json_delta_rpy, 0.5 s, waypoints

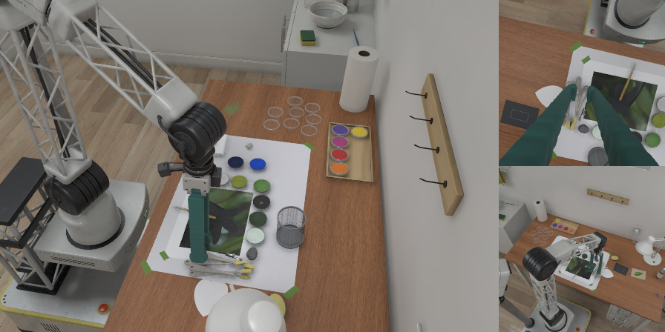R 526 -186 71, -8 -1 -100, -9 100 0, 32. Camera 767 -775 1013, -12 69 -71, 99 17 0

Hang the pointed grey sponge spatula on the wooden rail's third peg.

{"arm": {"position": {"x": 0.8, "y": 1.2, "z": -3.4}, "rotation": {"roll": 0.1, "pitch": -0.5, "yaw": 1.0}}}
